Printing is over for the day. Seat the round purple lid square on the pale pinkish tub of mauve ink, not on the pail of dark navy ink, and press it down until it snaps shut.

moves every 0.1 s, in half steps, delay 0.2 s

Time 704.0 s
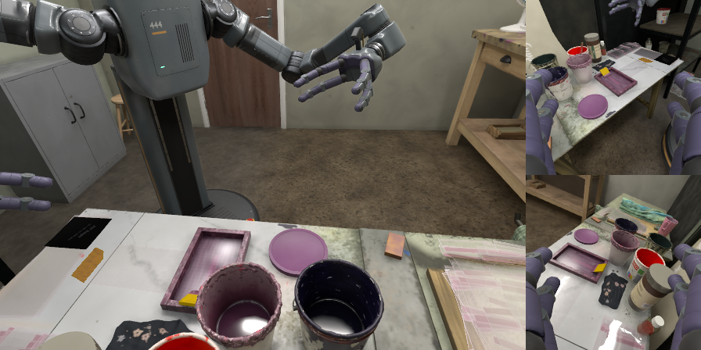C534 R401563327594534504514470406152t522413676i522587676m478587676r478413676e306491414 L536557421428529437437510577151t522588676i522412676m478412676r478588676e530572551

hold
L494510485502496499500
L482524461506490498500
L470538438510486497500
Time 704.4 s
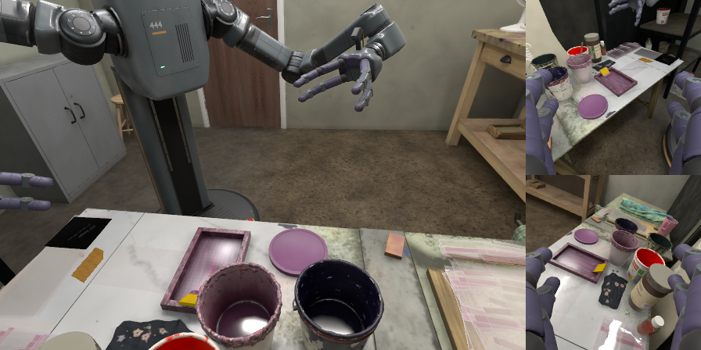C534 R401563327594534504514470406152t522413676i522587676m478587676r478413676e306491414 L536558420429530436436510576151t522588676i522412676m478412676r478588676e530572550

L465546424512482496500
L464552417512478496500
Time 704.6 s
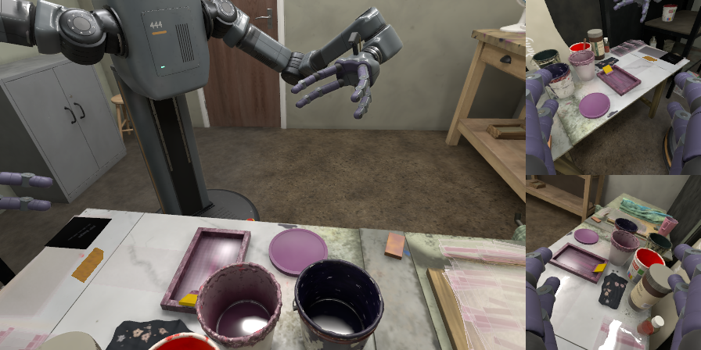C534 R401563327594534504514470406152t522413676i522587676m478587676r478413676e306491414 L533562413432533434432508573151t522588676i522412676m478412676r478588676e530574548

L463554418511478495500
L465556422511478495500
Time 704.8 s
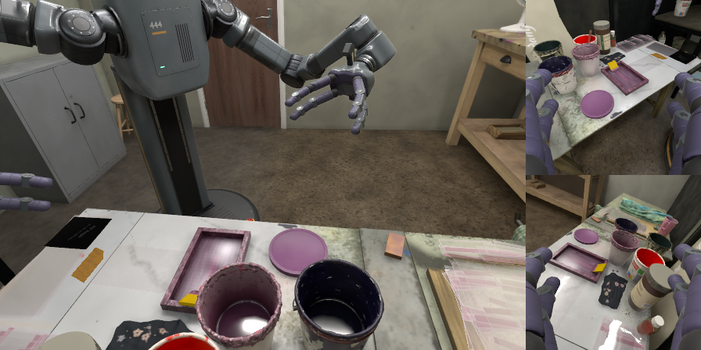C534 R401563327594534504514470406152t522413676i522587676m478587676r478413676e306491414 L529568404438537431427505568151t522588676i522412676m478412676r478588676e529575545

L465560422512478496500
L465564422514478495500
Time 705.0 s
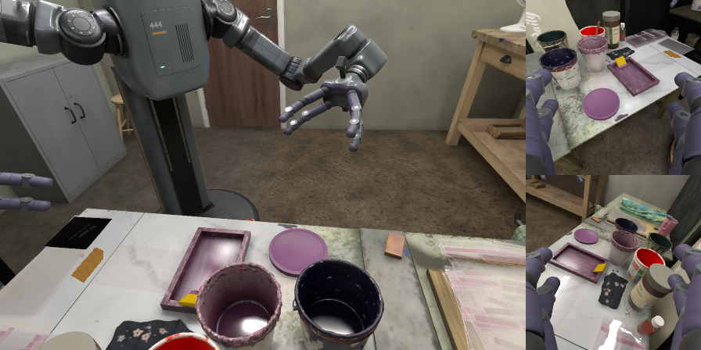C534 R401563327594534504514470406152t522413676i522587676m478587676r478413676e306491414 L525575395444541428422504563151t522588676i522412676m478412676r478588676e528577541

L465566424512476493500
L468568429511476495500
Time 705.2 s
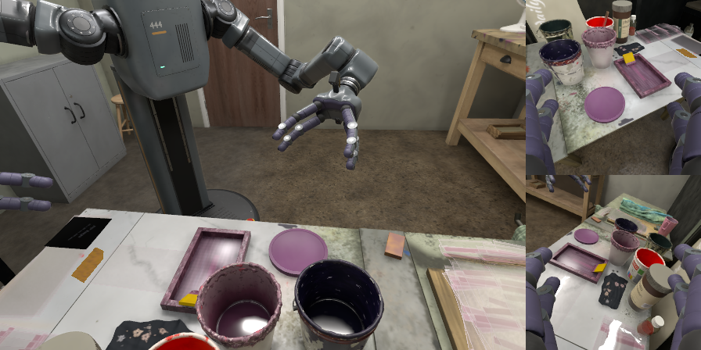C534 R401563327594534504514470406152t522413676i522587676m478587676r478413676e306491414 L521582386450546426418502557151t522588676i522412676m478412676r478588676e526578536

L469574434512478496500
L471580437512478496500
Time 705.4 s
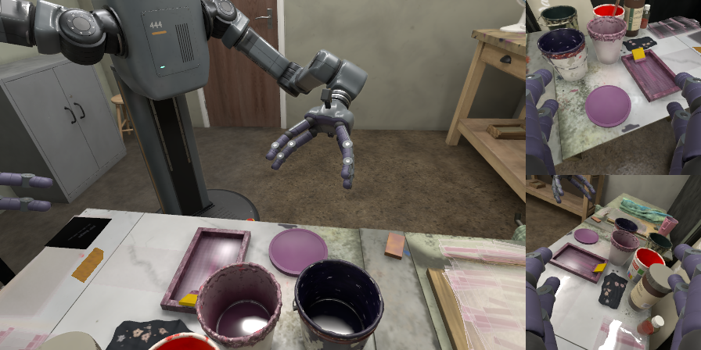C534 R401563327594534504514471406152t522413676i522587676m478587676r478413676e306491414 L518589378457550425413501550151t522588676i522412676m478412676r478588676e524580532

L475586442512478493500
L481582457511482495500
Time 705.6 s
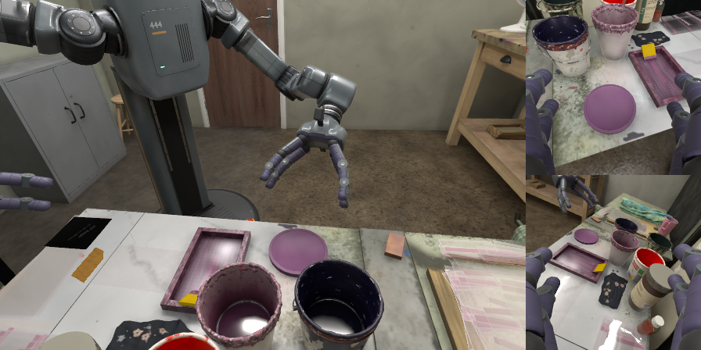C534 R401563327594534504514470406152t522413676i522587676m478587676r478413676e306491414 L515598371464554424410500543151t522588676i522412676m478412676r478588676e521582527

L487570472505488496500
L495548486502492499500
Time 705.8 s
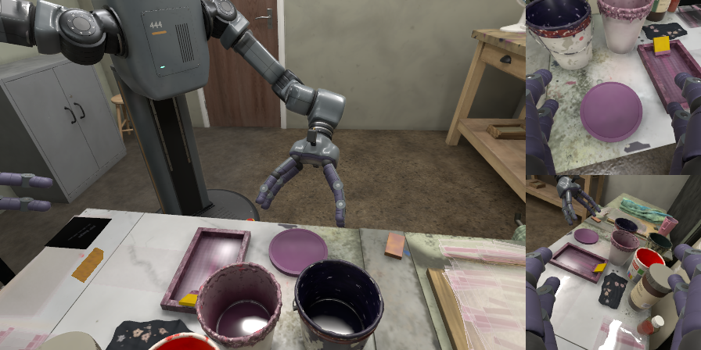C534 R401563327594534504514471406152t522413676i522587676m478587676r478413676e306491414 L513607366469558424407500537151t522588676i522412676m478412676r478588676e518584522

L499522496
hold
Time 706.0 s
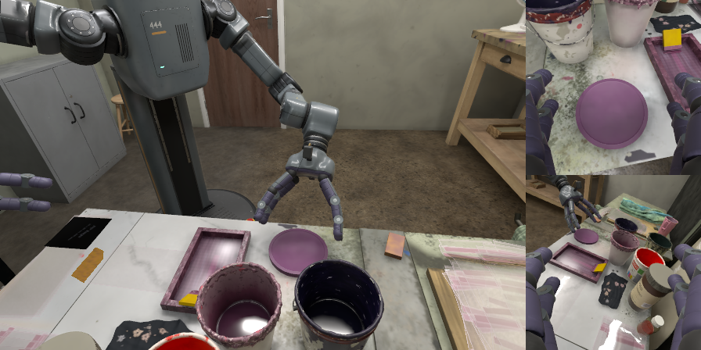C534 R401563327594534504514471406152t522413676i522587676m478587676r478413676e306491414 L512613364472559424406500535151t522588676i522412676m478412676r478588676e516586521

L500498500
hold
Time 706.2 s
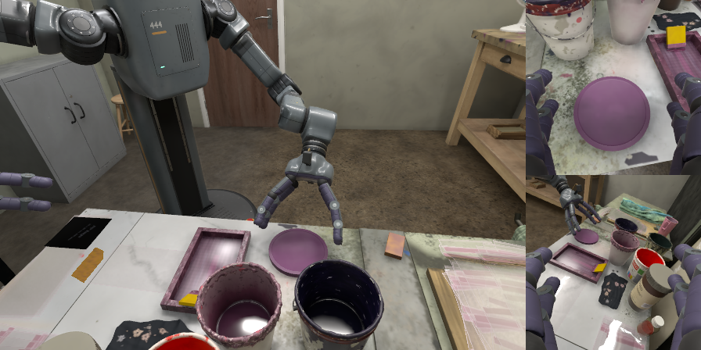C534 R401563327594534504514470406152t522413676i522587676m478587676r478413676e306491414 L512614364472559424406500534151t522588676i522412676m478412676r478588676e516586521

hold
L498516494
L496532488
L496540488
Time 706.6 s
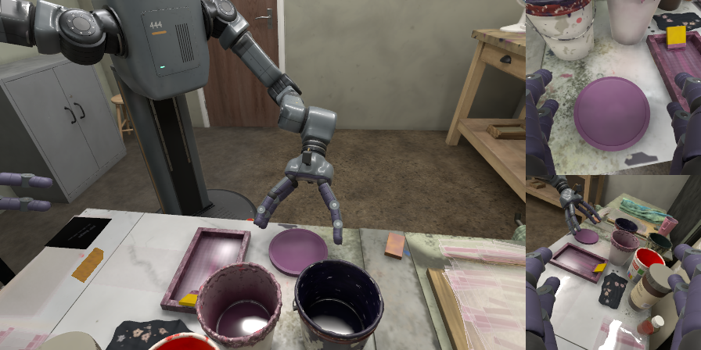C534 R401563327594534504514470406152t522413676i522587676m478587676r478413676e306491414 L512614364472559424406500534151t522588676i522412676m478412676r478588676e515586521

L499538491
L499530496e499500496
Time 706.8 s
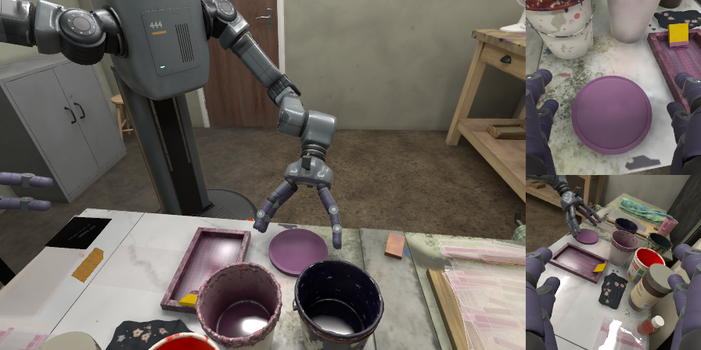C534 R401563327594534504514470406152t522413676i522587676m478587676r478413676e306491414 L512618362472559424406500534151t522588676i522412676m478412676r478588676e514587519

L499520498t500496500i500504500m500504500r500496500
L500512500t500488500i500512500m500512500r500488500
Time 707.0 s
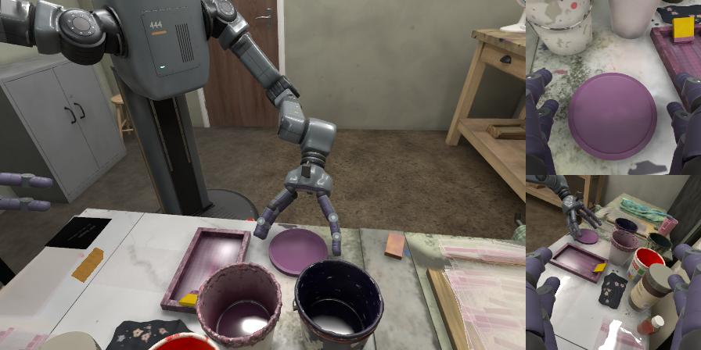C534 R401563327594534504514471406152t522413676i522587676m478587676r478413676e306491414 L511622361472559424406500534151t522588676i522412676m478412676r478588676e513587519

L498508501t500488500i500512500m500512500r500488500
Lt500491500i500509500m500509500r500491500
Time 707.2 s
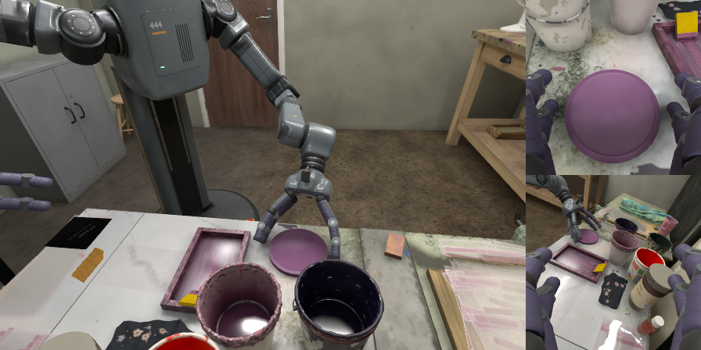C534 R401563327594534504514470406152t522413676i522587676m478587676r478413676e306491414 L511624361472559424406500534151t522585676i522415676m478415676r478585676e513587519

Lt500501501i500503501m500504501r500497501
Lt500498502i500509503m500511503r500490503
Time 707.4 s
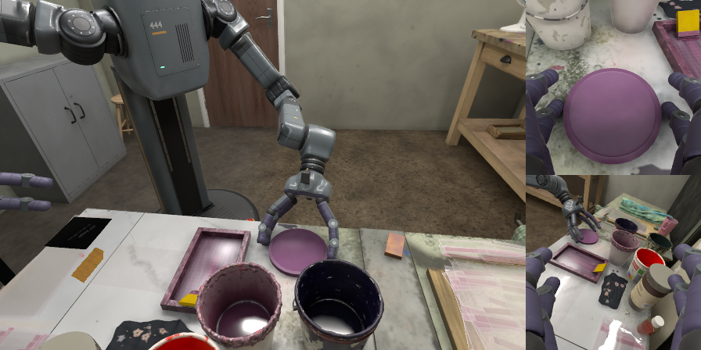C534 R401563327594534504514470406152t522413676i522587676m478587676r478413676e306491414 L511625361472558424406500534132t522576676i522424676m478423676r478577676e513587519

Lt500492503i500517504m500520504r500481504
Lt500489502i500518503m500522504r500479504
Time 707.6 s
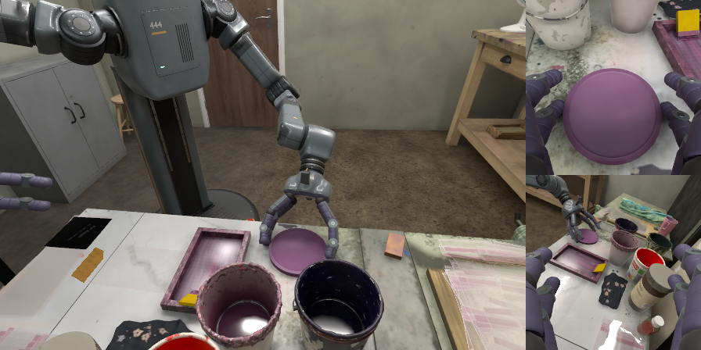C534 R401563327594534504514470406152t522413676i522587676m478587676r478413676e306491414 L511625361473559424406500534131t522576677i522426677m478423676r478576676e513587519

Lt500492501i500513501r500479503
hold
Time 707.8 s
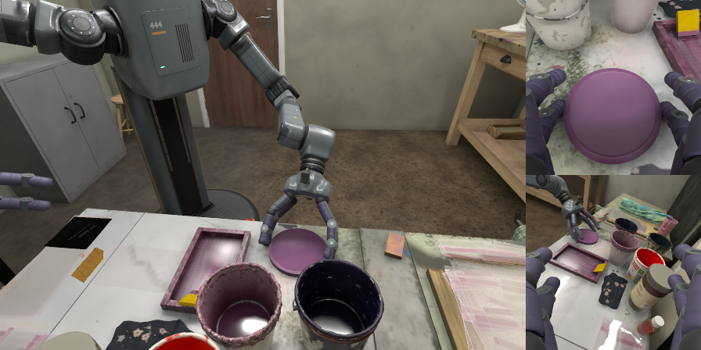C534 R401563327594534504514470406152t522413676i522587676m478587676r478413676e306491414 L511624361473559424406500534115t522570679i522436679m478424677r478575677e513587519

L500500500
L500494500
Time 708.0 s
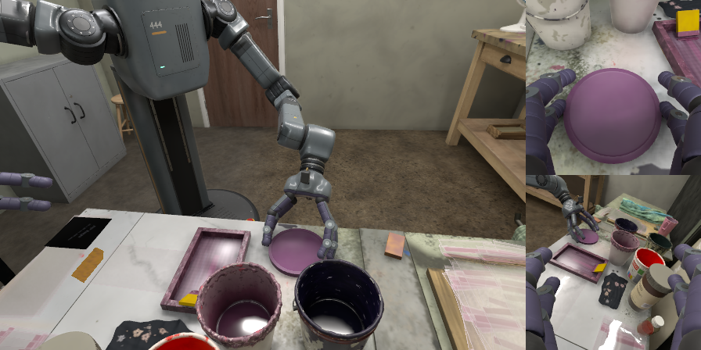C534 R401563327594534504514470406152t522413676i522587676m478587676r478413676e306491414 L511624361473559424406500534102t522566679i522444680m478425677r478575677e513587519

L502480499t500512497i500482496m500502499r500498499
L500454497t500508496m500503498r500497498
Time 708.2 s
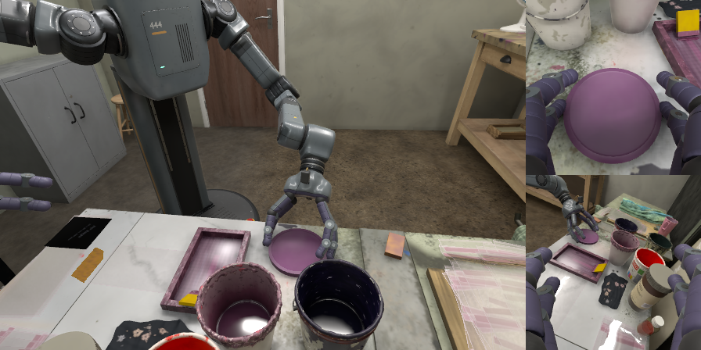C534 R401563327594534504514470406152t522413676i522587676m478587676r478413676e306491414 L511624361473559424406500534101t522565679i522445680m478425677r478575677e513587519

L498430494t500506497
L493412488500502500500m500505499r500495499
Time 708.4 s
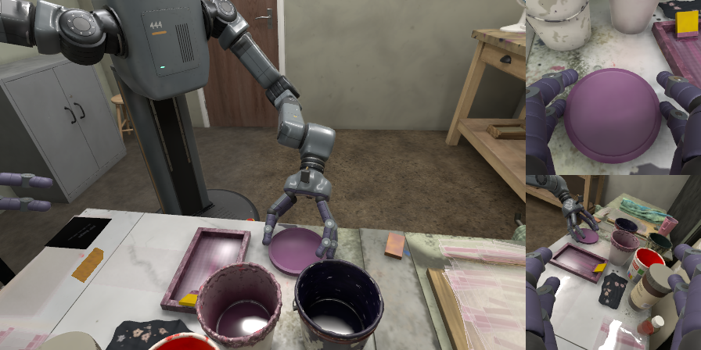C534 R401563327594534504514471406152t522413676i522587676m478587676r478413676e306491414 L511622361472559424406500534114t522571678i522438678m478424676r478576676e514587519

L485404476500504500500
L478402464500508500500m500506501r500494501
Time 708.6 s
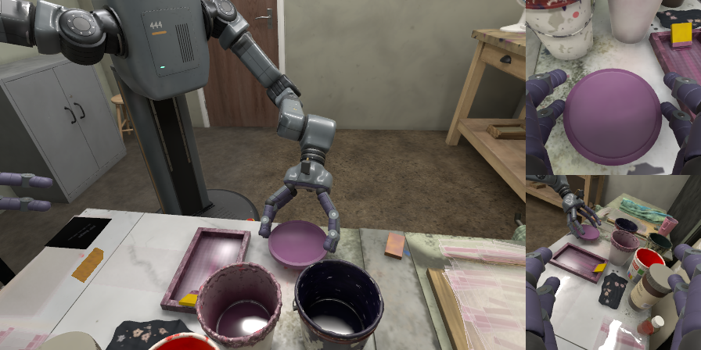C534 R401563327594534504514470406152t522413676i522587676m478587676r478413676e306491414 L511613360472558424406500534126t522573676i522428676m478424675r478576675e515585517

L472410451502510499500m500507502
L464420437500510500500r500493502
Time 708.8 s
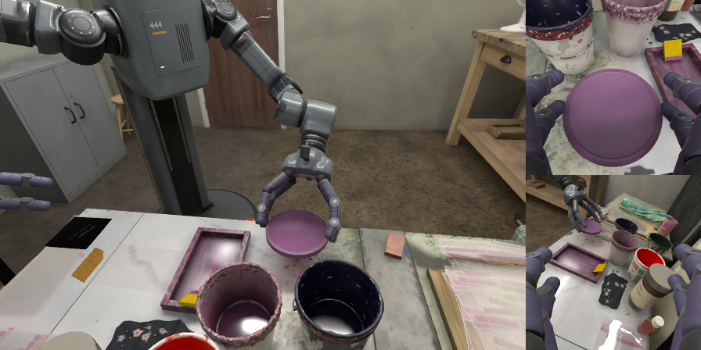C534 R401563327594534504514470406152t522413676i522587676m478587676r478413676e306491414 L509602357471558424407500536127t522573676i522427676m478424674r478576674e517582512

L459436426500510500500m500508502r500492502e491452417
L454454417500510500500m500508502
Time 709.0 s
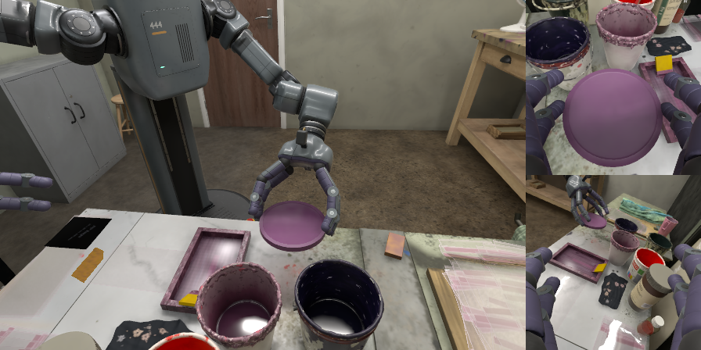C534 R401563327594534504514470406152t522413676i522587676m478587676r478413676e306491414 L506593351468559426408500540127t522573676i522427676m478424674r478576674e516577503

L450470411500510500500m500509502r500491502
L446488408500510500500m500509503r500491503
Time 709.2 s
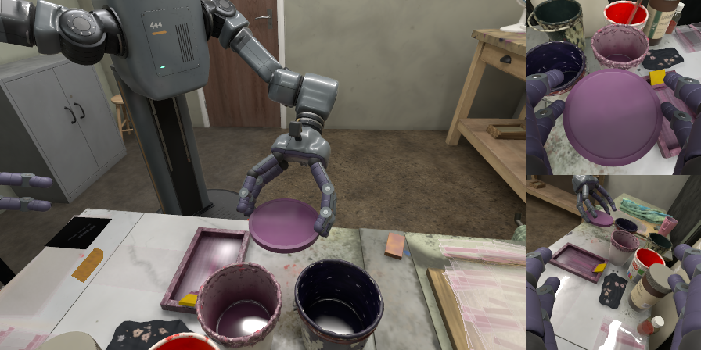C534 R401563327594534504514470406152t522413676i522587676m478587676r478413676e306491414 L501586343465559427410500543127t522573676i522427676m478424675r478576674e514571493

L448500412499508498500m500510502r500490503
L454510420499508498500m500510502
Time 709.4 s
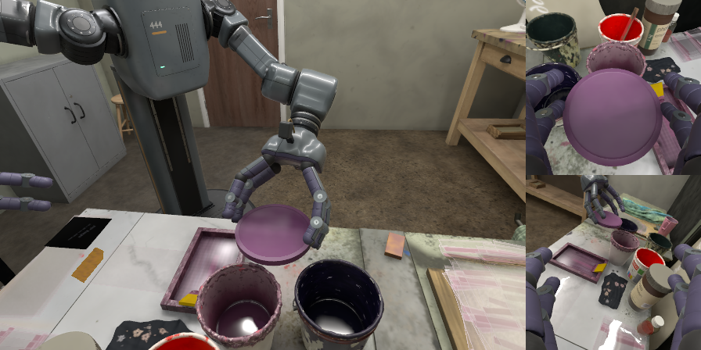C534 R401563327594534504514470406152t522413676i522587676m478587676r478413676e306491414 L495584333462559429412499547127t522573676i522427676m478424675r478576675e509565483

L460514428500506500500m500511502r500489502e450434432
L470514445r500488502e462440448
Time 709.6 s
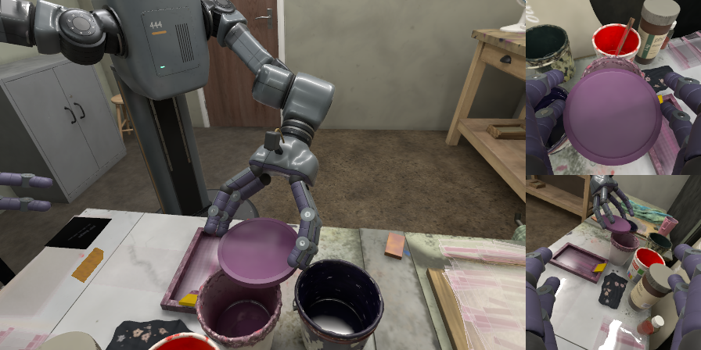C534 R401563327594534504514471406152t522413676i522587676m478587676r478413676e306491414 L489584323459559430414500550127t522573676i522427676m478424675r478576676e503559474

L483510463499500498500m500512502e468458464
L493506483r500487502
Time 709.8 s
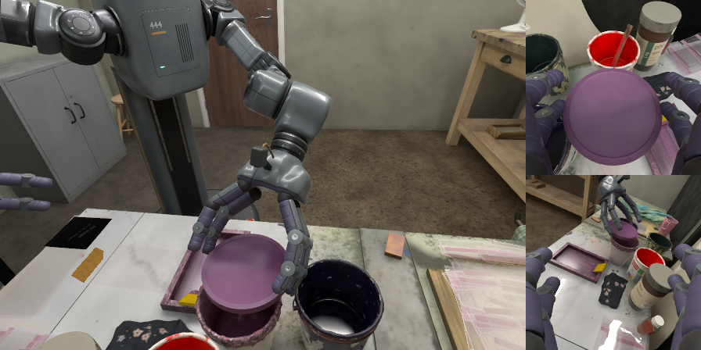C534 R401563327594534504514471406152t522413676i522587676m478587676r478413676e306491414 L484586316457559432415499552127t522573676i522427676m478424675r478576676e498552467

hold
Lm500513502r500486502
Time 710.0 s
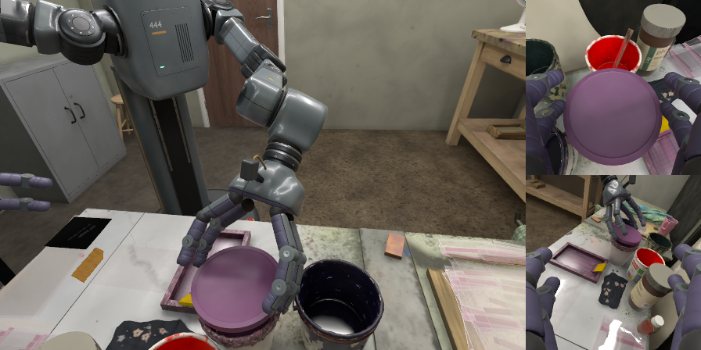C534 R401563327594534504514471406152t522413676i522587676m478587676r478413676e306491414 L482587312457559432415500553127t522573676i522427676m478425675r478576676e496549465

hold
Lm500514502r500486502
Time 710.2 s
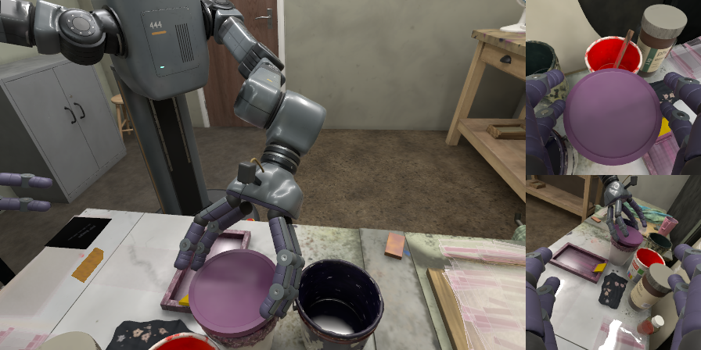C534 R401563327594534504514470406152t522413676i522587676m478587676r478413676e306491414 L483587312458559431415500553127t522573676i522427676m478424675r478576676e496550465

Lr500485502
L500506500m500515502
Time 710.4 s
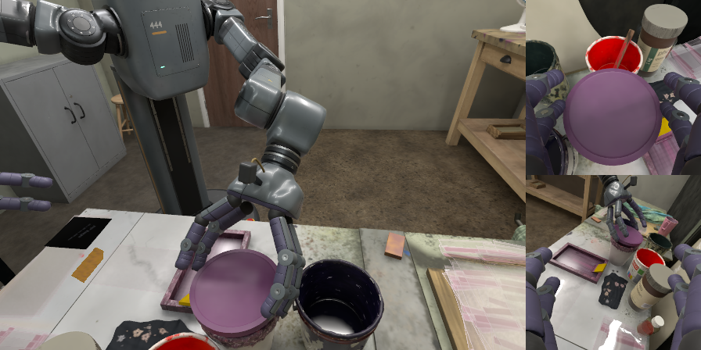C534 R401563327594534504514471406152t522413676i522587676m478587676r478413676e306491414 L483587312458559431415500552127t522573676i522427676m478424675r478575676e496550465

L503516500r500484502
L502520499m500516502
L500520500m500516502
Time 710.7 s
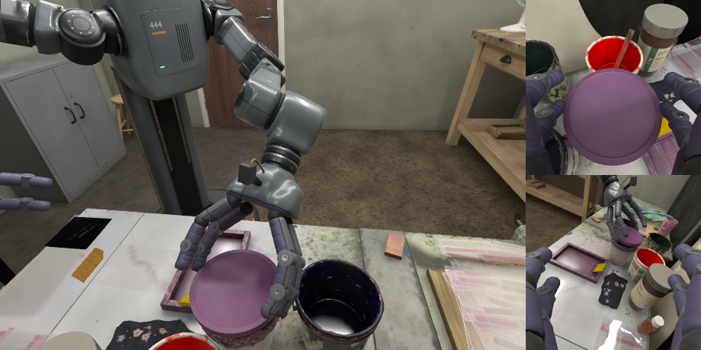C534 R401563327594534504514470406152t522413676i522587676m478587676r478413676e306491414 L483588312458559431415500552127t522573676i522427676m478424675r478575676e495550465

L498516501m500517503r500483503
L501512502t500502500i500497500m500515503r500485503
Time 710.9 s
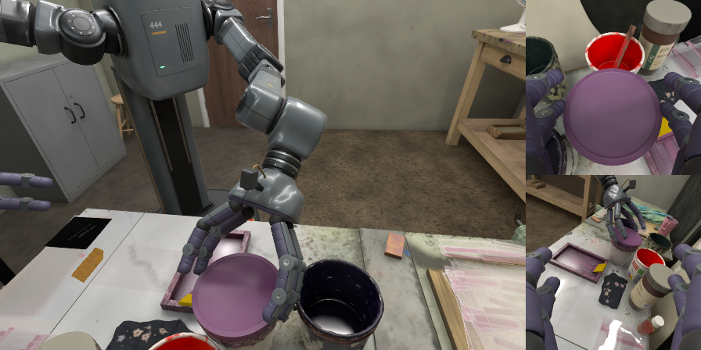C534 R401563327594534504514471406152t522413676i522587676m478587676r478413676e306491414 L483590312458559431415500552127t522573676i522427676m478425675r478575675e494550465

L501506502t500510500i500489500m500506504r500494504
L501504502t500513501i500486500m500500505r500501505
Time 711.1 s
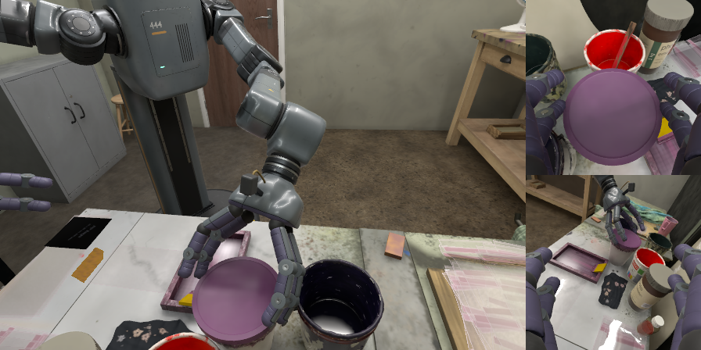C534 R401563327594534504514471406152t522413676i522587676m478587676r478413676e306491414 L483592312458559431415500552127t522573676i522427676m478425675r478575676e494551465

L501502502i500489500m500498504r500503504
Lt500505500m500496502r500504502
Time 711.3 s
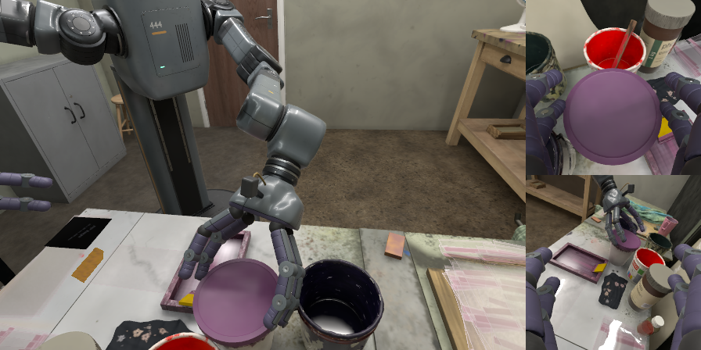C534 R401563327594534504514470406152t522413676i522587676m478587676r478413676e306491414 L483593312458559431415500552140t522580676i522420676m478424677r478576677e494551465

Lm500494499r500506498
Lm500492497r500508496
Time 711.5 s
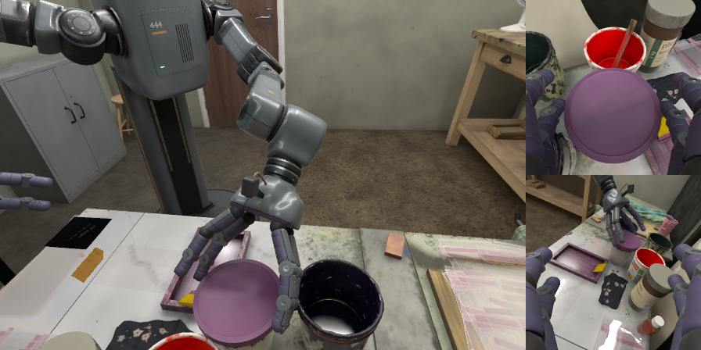C534 R401563327594534504514470406152t522413676i522587676m478587676r478413676e306491414 L483593313458559431415500552151t522587676i522413676m478422680r478579680e494551465

Lm500493497
L504480505
